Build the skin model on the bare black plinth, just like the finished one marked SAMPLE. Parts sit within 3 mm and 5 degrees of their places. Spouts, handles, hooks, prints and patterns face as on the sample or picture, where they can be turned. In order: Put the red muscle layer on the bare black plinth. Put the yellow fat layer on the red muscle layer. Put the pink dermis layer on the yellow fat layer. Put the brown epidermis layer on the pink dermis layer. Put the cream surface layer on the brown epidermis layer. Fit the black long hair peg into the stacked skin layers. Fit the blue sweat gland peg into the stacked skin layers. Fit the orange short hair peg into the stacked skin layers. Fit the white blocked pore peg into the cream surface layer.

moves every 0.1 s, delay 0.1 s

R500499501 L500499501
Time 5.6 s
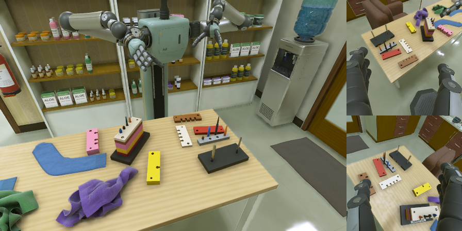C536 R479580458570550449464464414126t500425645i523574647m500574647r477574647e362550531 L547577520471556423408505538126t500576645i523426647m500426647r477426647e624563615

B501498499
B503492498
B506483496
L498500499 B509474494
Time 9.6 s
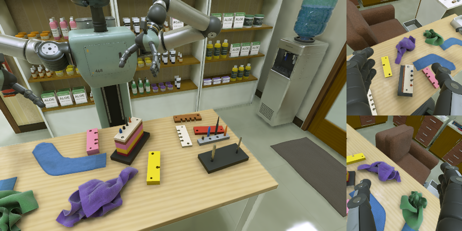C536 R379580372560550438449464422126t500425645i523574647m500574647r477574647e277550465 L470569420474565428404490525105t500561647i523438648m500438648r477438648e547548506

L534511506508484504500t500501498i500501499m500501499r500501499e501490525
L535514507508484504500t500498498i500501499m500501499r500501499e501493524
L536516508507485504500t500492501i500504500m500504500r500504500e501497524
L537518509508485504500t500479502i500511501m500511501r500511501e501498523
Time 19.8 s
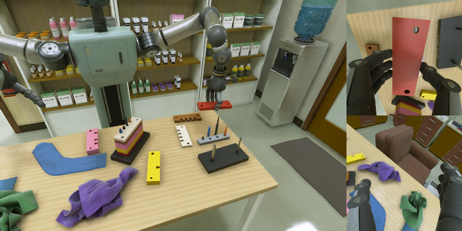C536 R379580372560550438449464422126t500425645i523574647m500574647r477574647e277550464 L551623441500600502515502401047t500536645i523472646m500472646r477472646e545539511

L508507450500492500500
L509508449500492500500
L508509452500492500500
L508509454499492500500
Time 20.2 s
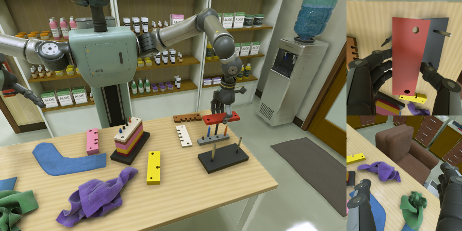C536 R379580372560550438449464422126t500425645i523574647m500574647r477574647e277550465 L555627418499600504527504404047t500536645i523472646m500472646r477472646e537541486

L507509459499493499500
L507509466500495499500
L505509476499496500500
L503507487
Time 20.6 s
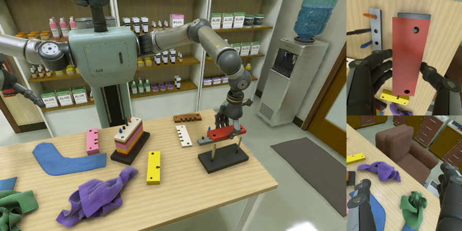C536 R379581371560550438449464422126t500425645i523574647m500574647r477574647e277550465 L557632402499600504535504406047t500536645i523472646m500472646r477472646e527548468

L502503496499499499500
hold
hold
L500499501
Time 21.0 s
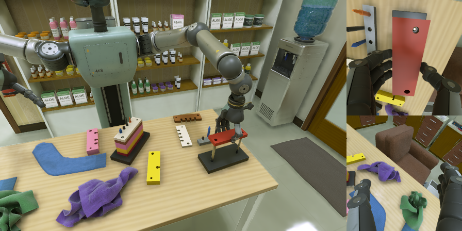C536 R379580372560550438449464422126t500425645i523574647m500574647r477574647e277550465 L558633401500600503536503407047t500536645i523472646m500472646r477472646e527549466

L500500501
L500504501
L500507501
L500507501
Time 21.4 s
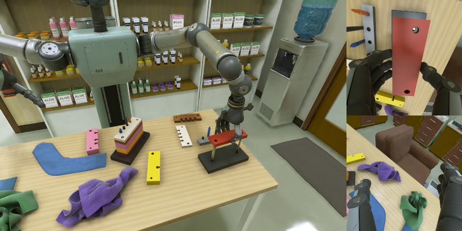C536 R379580372560550438449464422126t500425645i523574647m500574647r477574647e277550465 L558635400500600503536503407047t500536645i523472646m500472646r477472646e527550466

L500507501
L500512502
L500517502
L500522502
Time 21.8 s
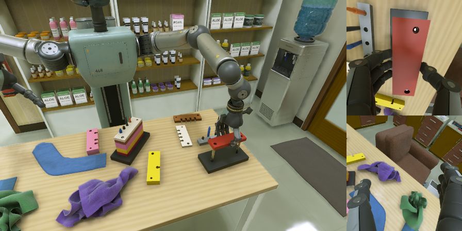C536 R379580372560550438449464422126t500425645i523574647m500574647r477574647e277550465 L558640400500600503536503407047t500536645i523472646m500472646r477472646e528553466

L500526501
L500528501
L500527501
L499526501
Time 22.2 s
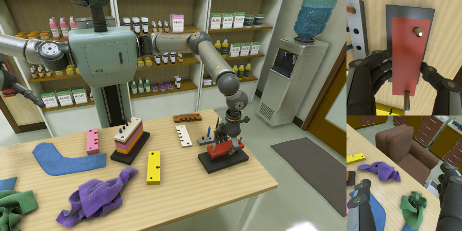C536 R379580372560550438449464422126t500425645i523574647m500574647r477574647e277550465 L558652400500600503536503407047t500536645i523472646m500472646r477472646e529560465

L500521502
L500516502
L500509501
L500504501
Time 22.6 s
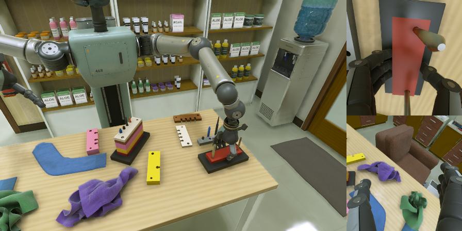C536 R379580372560550438449464422126t500425645i523574647m500574647r477574647e277550465 L558660400500600503536503407047t500536645i523472646m500472646r477472646e530564465

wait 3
Lt500491499i500505499m500505499r500505499
Lt500501500i500501500m500501500r500501500
Li500499500m500499500r500499500
hold
Lt500500499i500499500m500499500r500499500
Lt500501500i500499500m500499500r500499500
Lt500505500i500494500m500494500r500494500
Lt500509500i500488500m500488500r500488500
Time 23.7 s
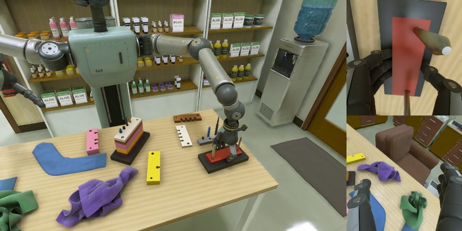C536 R379580372560550438449464422126t500425645i523574647m500574647r477574647e277550465 L558660400500600503536503407051t500539645i523470647m500470647r477470647e530564465

Lt500514500i500486500m500486500r500486500
Lt500516500i500487500m500487500r500487500
Lt500510500i500492500m500492500r500492500
Lt500503500
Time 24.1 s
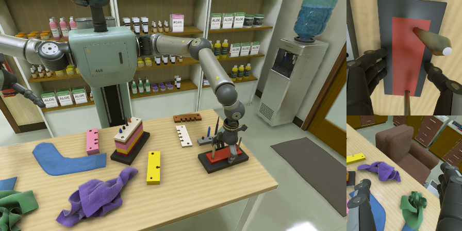C536 R379580372560550438449464422126t500425645i523574647m500574647r477574647e277550465 L558660400500600503536503407079t500552645i523455647m500455647r477455647e530564465

L499494502500501500500t500498500
L499485501499504500500
L497474501499508499500t500497500
L494464501499513498500t500497500
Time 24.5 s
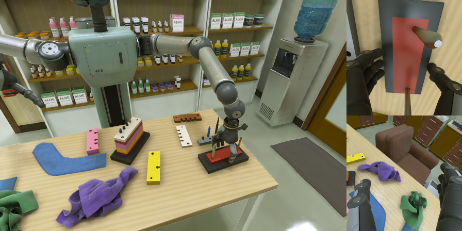C536 R379580371560550438449464422126t500425645i523574647m500574647r477574647e277550465 L557656400500600502532502405082t500553645i523453647m500453647r477453647e530560466

L490461500499516498500t500497500
L486463500499517498500t500497500
L482468499498517498500
L479473498498517498500
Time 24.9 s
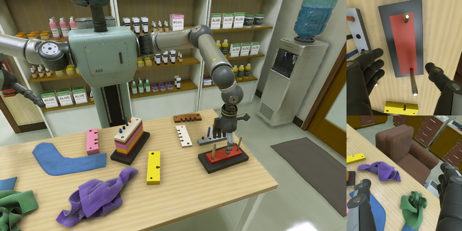C536 R379580372560550438449464422126t500425645i523574647m500574647r477574647e277550465 L552640400504600500508499400079t500550645i523453647m500453647r477453647e530548471

L477479498499518498500
L475483497499518498500
L472486496498517498500
L471489496498517498500
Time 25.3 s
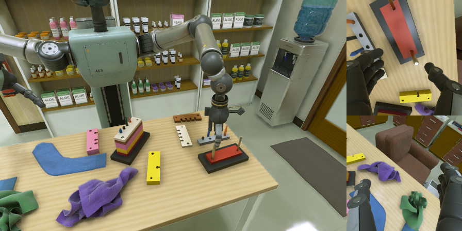C536 R379580372560550438449464422126t500425645i523574647m500574647r477574647e277550465 L542632398507600496481497402078t500549645i523453647m500453647r477453647e529541474

L470492497498517498500
L468495496498517498500
L467498497499517498500
L465500496499518498500
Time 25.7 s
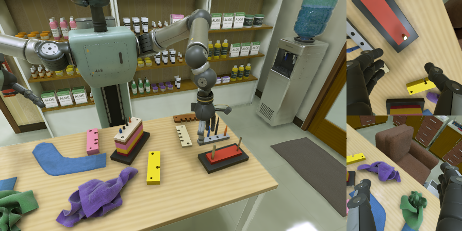C536 R379580372560550438449464422126t500425645i523574647m500574647r477574647e277550465 L528629396508599491456496410078t500549645i523453647m500453647r477453647e527538475

L464501495498518498500
L465502496498517498500
L466502496498517499500
L467503496498517499500
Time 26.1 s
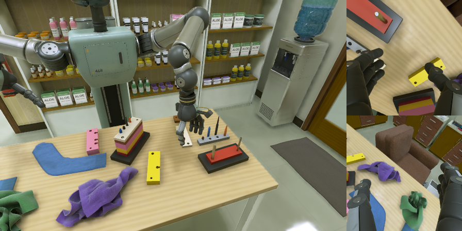C536 R379580371560550438449464422126t500425645i523574647m500574647r477574647e277550465 L512630394509599486434496425078t500549645i523453647m500453647r477453647e525536473

L467505496498517498500
L468507496498517498500
L469510497499517498500
L471512497499517498500
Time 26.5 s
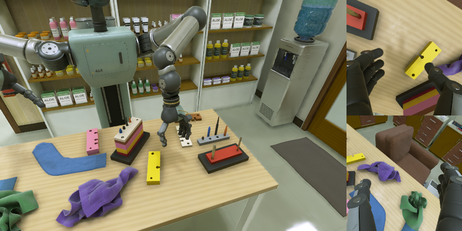C536 R379580371560550438449464422126t500425645i523574647m500574647r477574647e277550465 L498633392507598482416496445078t500549645i523453647m500453647r477453647e521536468

L473514497498518498500
L475517498498518498500
L478521498498517498500
L481526498498516498500
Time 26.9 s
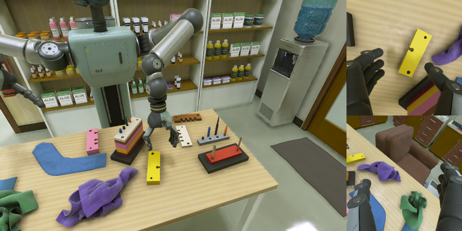C536 R379580372560550438449464422126t500425645i523574647m500574647r477574647e277550465 L486640390505597478405498470078t500549645i523453647m500453647r477453647e517539463

L485528499498515499500
L491528500498513499500e497514490
L495525501499510499500e497511492
L498519501499507499500
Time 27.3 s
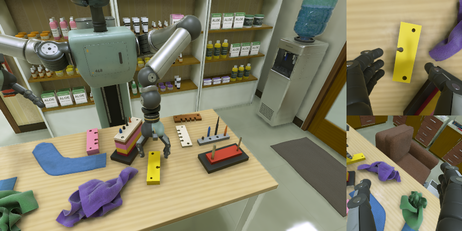C536 R379581371560550438449464422126t500425645i523574647m500574647r477574647e277550465 L480652389502597475400500491078t500549645i523453647m500453647r477453647e516544459

L499512501499504500500
L500505501
L501500501
hold
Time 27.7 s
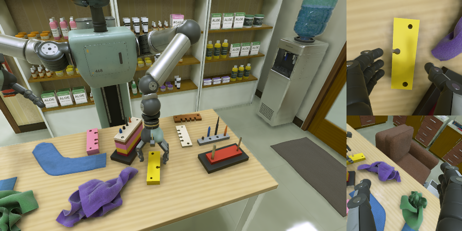C536 R379580371560550438449464422126t500425645i523574647m500574647r477574647e277550465 L479657389501597475400501496078t500549645i523453647m500453647r477453647e516546458

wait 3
L501499501
hold
hold
L501508502t500499500i500501500m500501500r500501500
L502517502499501500500t500495500i500505500m500505500r500505500
L501519502t500492500i500508500m500508500r500508500
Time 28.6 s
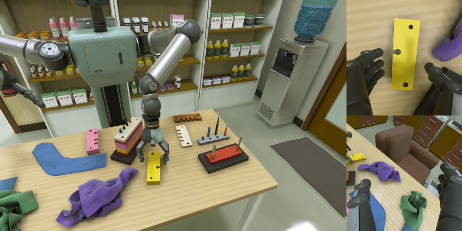C536 R379580372560550438449464422126t500425645i523574647m500574647r477574647e277550465 L480659389501597474400501496077t500549645i523453647m500453647r477453647e516548458

L501515501499500500500t500489500i500511500m500511500r500511500e504515497
L500509502t500491500i500512500m500512500r500512500
Lt500490500i500512500m500512500r500512500
Lt500489500i500510500m500510500r500510500
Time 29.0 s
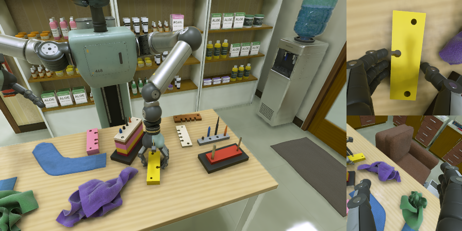C536 R379581371560550438449464422126t500425645i523574647m500574647r477574647e277550465 L480665389501596473400501497055t500539645i523466647m500466647r477465647e517552457

Lt500490500i500505500m500505500r500505500
Lt500497499i500501499m500502499r500502499
Lt500491498i500505499m500505499r500505499
Lt500484496i500509498m500509498r500509498
Lt500482496m500510498r500510498
Lt500481496i500510498m500511498r500511498
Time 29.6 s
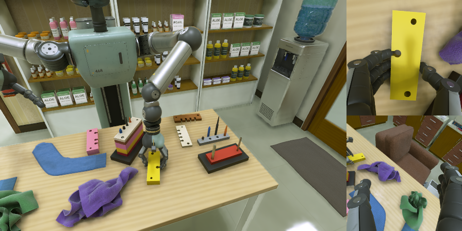C536 R379580371560550438449464422126t500425645i523574647m500574647r477574647e277550465 L480665389501596473400501497047t500534645i523471647m500470647r477470647e517552457

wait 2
L501489501499497500500
L502478501499492500500
L504467502500488500500
L506460502500485501500
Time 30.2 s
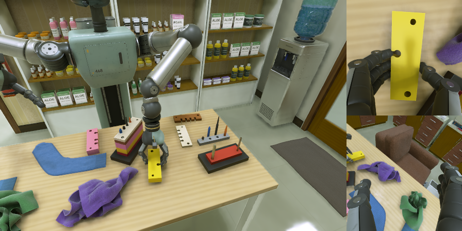C536 R379580371560550438449464422126t500425645i523574647m500574647r477574647e277550465 L481657389504596473401501486047t500534645i523471647m500470647r477471647e517548459

L510461503500482500500
L514465503500482500500
L517468503500482500500t500482495i500505499m500512497
L520472504500482500500t500483495i500503499
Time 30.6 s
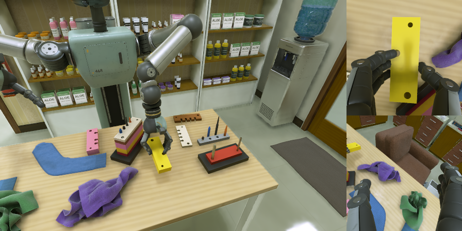C536 R379580372560550438449464422126t500425645i523574647m500574647r477574647e277550465 L486641390511596475408500460047t500533645i523479645m500469647r477470647e518540463

L522475504500481500500
L524479505500481500500
L526482505500482500500
L527485505500482500500
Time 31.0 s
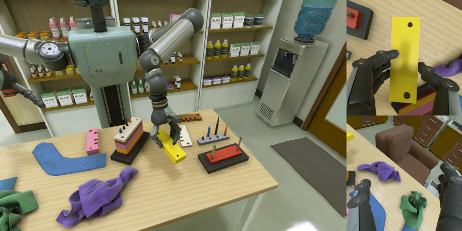C536 R379580371560550438449464422126t500425645i523574647m500574647r477574647e277550465 L497632392517596479423500436046t500533645i523480644m500468647r477470647e519537467

L528487505500482500500e499495503
L529489505501482500500
L531491505500482499500
L532493505500481499500
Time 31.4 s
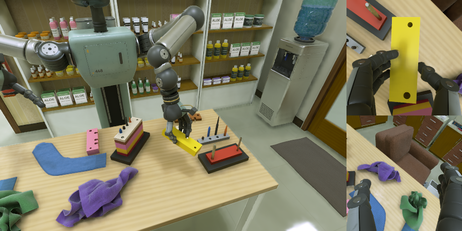C536 R379580371560550438449464422126t500425645i523574647m500574647r477574647e277550465 L510627393523596486444501417047t500533645i523481644m500468647r477470647e520535469

L533494506500481500500
L533494506500482500500
L533495506500482499500
L534496506500482499500
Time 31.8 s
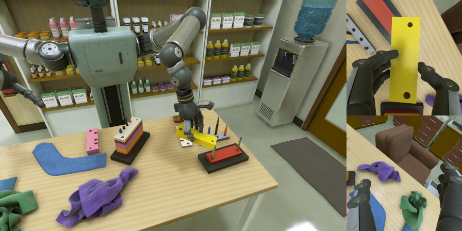C536 R379580371560550438449464422126t500425645i523574647m500574647r477574647e277550465 L525625395526596493470501405046t500532645i523481644m500468647r477470647e522537469

L533497505500482500500e496498497
L532497505500482500500e493496495
L531497505500482499500
L531500506500481499500
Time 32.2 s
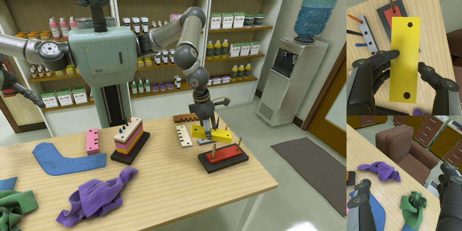C536 R379580372560550438449464422126t500425645i523574647m500574647r477574647e277550465 L539624397527596501498501400046t500532645i523481644m500468647r477470647e521537468

L530502506500482500500
L529504505499482500500
L525508505499484499500t500485496m500515496r500512497
L519510504500486499500
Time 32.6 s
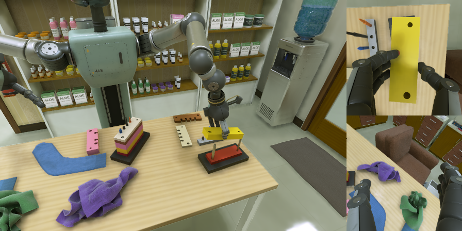C536 R379580371560550438449464422126t500425645i523574647m500574647r477574647e277550465 L551627398527596507524501403046t500533645i523481644m500468647r477470647e521542464

L512511503500490500500
L506511502500493500500
L502506502
hold
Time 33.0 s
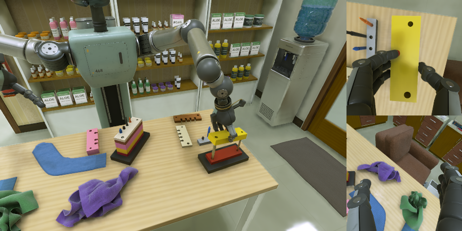C536 R379580371560550438449464422126t500425645i523574647m500574647r477574647e277550465 L555631399526596511535501406046t500533645i523481644m500469647r477470647e520546462

hold
hold
L500499501
L500499501501500499500
L500499500504501498500
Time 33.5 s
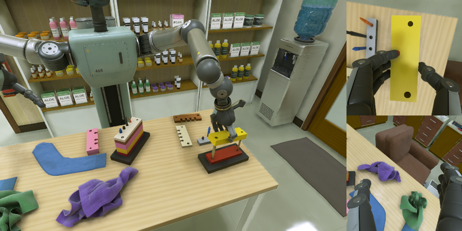C536 R379580372560550438449464422126t500425645i523574647m500574647r477574647e277550465 L555631399526596511535501406046t500533645i523481644m500469647r477470647e520547461

L500500500506502497500
L499500500506502496500
L499501500505501496500
L500503501503501498500
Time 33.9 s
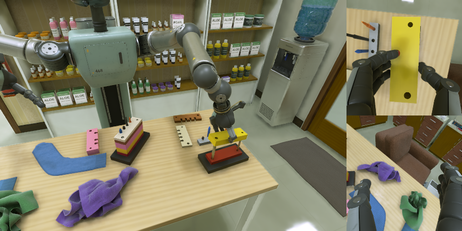C536 R379581371560550438449464422126t500425645i523574647m500574647r477574647e277550465 L555631398531593518533507406046t500533645i523481644m500469647r477470647e512550454

L501505502
L501507502
L500511502
L500518502
